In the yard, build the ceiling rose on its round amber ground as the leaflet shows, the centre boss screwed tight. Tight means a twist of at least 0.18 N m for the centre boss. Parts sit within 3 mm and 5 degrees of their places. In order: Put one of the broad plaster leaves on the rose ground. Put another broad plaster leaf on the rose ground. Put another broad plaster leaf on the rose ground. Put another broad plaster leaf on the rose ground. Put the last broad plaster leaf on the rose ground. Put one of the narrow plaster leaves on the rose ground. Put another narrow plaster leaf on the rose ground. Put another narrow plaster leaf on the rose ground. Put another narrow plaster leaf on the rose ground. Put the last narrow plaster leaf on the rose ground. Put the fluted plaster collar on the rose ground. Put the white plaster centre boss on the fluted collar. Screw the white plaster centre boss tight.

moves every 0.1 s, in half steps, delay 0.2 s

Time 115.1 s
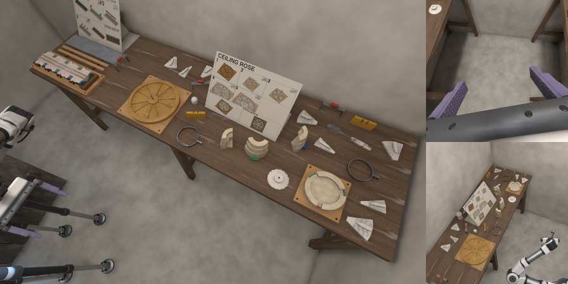C563 R376656276562575476479486403110e307658361

hold
B504497503
B514489510
B527479519
B536473524
B537472525
B530478521
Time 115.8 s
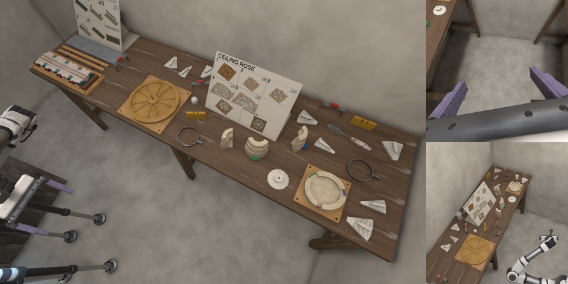C563 R386656279563575479484486402110e313658361

B517487512
hold
B499500500
B499500501
B502499502
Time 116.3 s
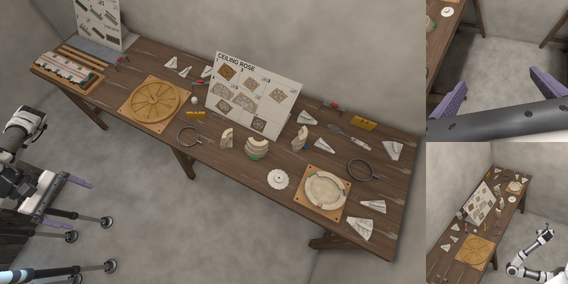C563 R395656282564575481487486402110e319658361

B504498502
B504497502
B505496503
B505496504
B506495504
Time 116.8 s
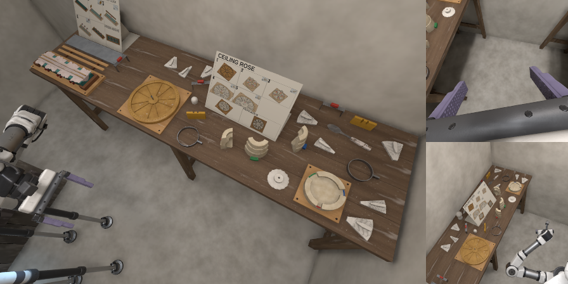C563 R396656283564575482488486402110e320658361

B506495505
B507494505
B508494505
B508494505
B508494506
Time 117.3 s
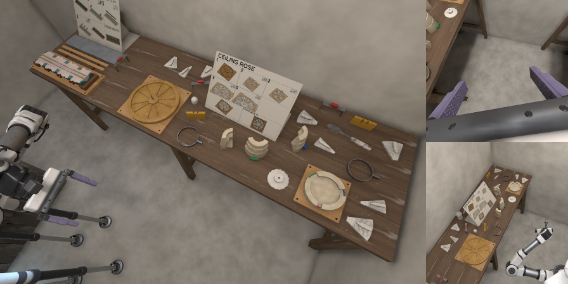C563 R400656284564575483490486402110e323658361

B508494506
B509493506
B509493506
B509493507
B509493507
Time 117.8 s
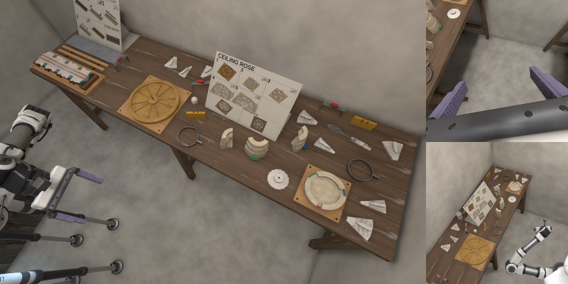C563 R405656286564575484492486401110e326658361

B509493506
B509493506
B509493506
B508493506
B508494506
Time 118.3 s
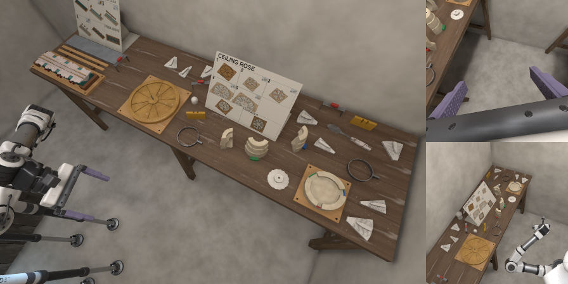C563 R410656288565575486494486401110e329658362

B508494505
B507495505
B507495505
B506495505
B506495504
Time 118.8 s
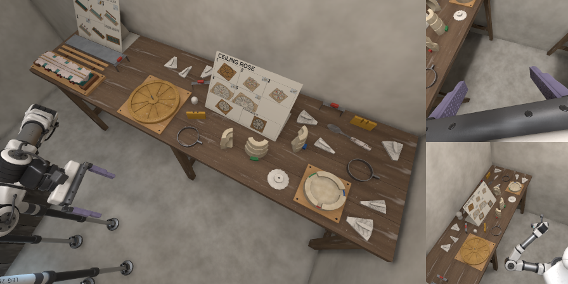C563 R414656290565575487496486401110e331658362

B505496503
B504497503
B503497502
B503498502
B502498501
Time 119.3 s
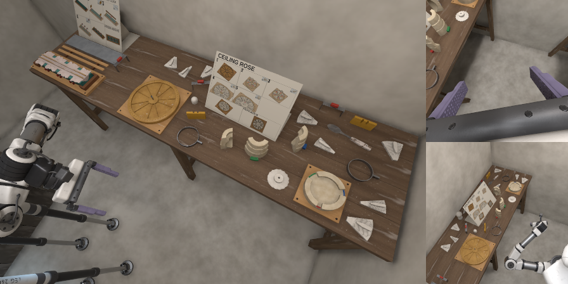C563 R416656291565575488497486401110e333658362

hold
hold
hold
hold
hold
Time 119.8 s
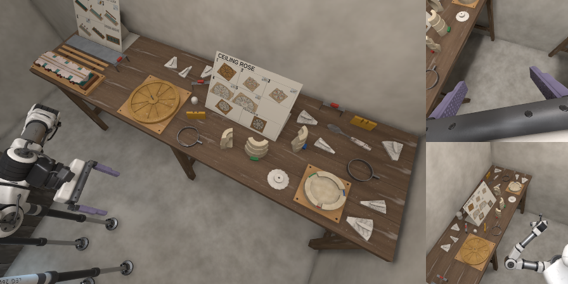C563 R417656291565575488498486401110e333658362

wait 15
B502501503
B510503510
B521507522
B532511534
B542515545
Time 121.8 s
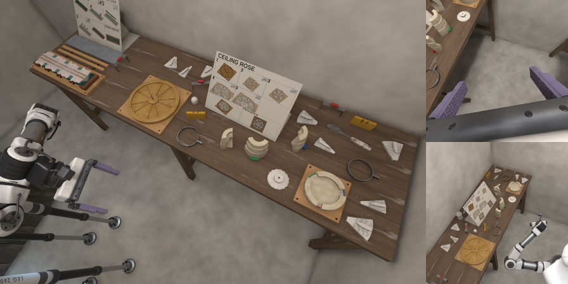C563 R417656295565575489499486401110e333658367

B551519554
B557522561
B561524566
B564525570
B565526571
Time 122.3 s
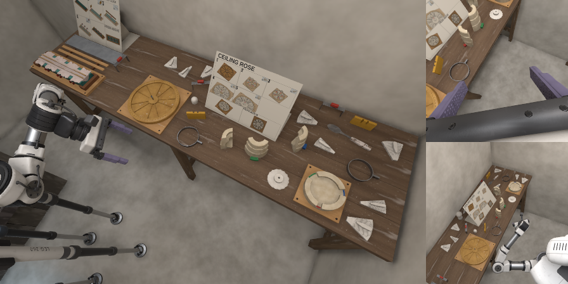C563 R423656349566575503520486403110e326658399

B564525569
B561524566
B556521561
B549518553
B540515543
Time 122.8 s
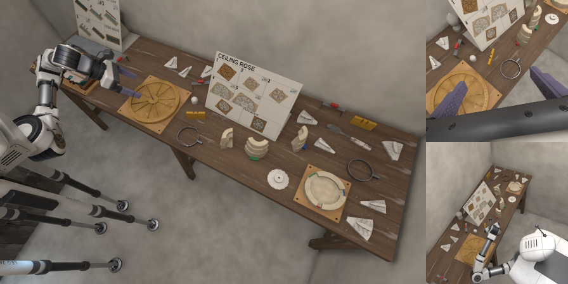C563 R416656407564575517541486410110e309658437

B530511533
B520507522
B509503510
B502499502
B499495500
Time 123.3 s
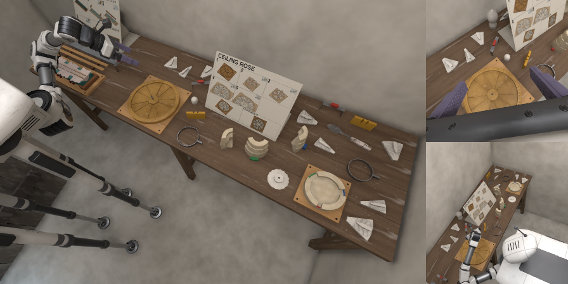C563 R407656439561575525552486416110e298658452

B500491500
B501488500
B501484500
B501480500
B501477500
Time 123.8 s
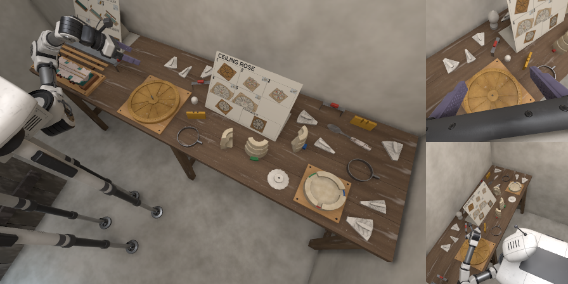C563 R410656436561575525552486416110e303658450

B501474500
B501471500
B501467500
B501465500
B500462500
